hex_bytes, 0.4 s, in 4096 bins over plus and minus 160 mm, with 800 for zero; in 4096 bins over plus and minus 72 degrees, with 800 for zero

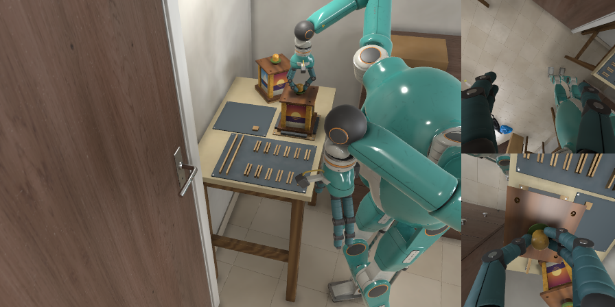R 227 921 1425, 0 100 0, -100 0 3, 19, tips 0 -17 146, 12 17 147, -12 20 146. L 173 694 584, 0 100 1, -18 -1 98, 126, tips 0 75 145, 12 -74 147, -12 -74 147. Base. Camera 1111, -4 66 75, 100 5 0

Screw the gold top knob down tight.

8008098047FF7FF9EFFD48008817C080079C7D28007A37DF800800800800800800000800800800800800800800800800800800800
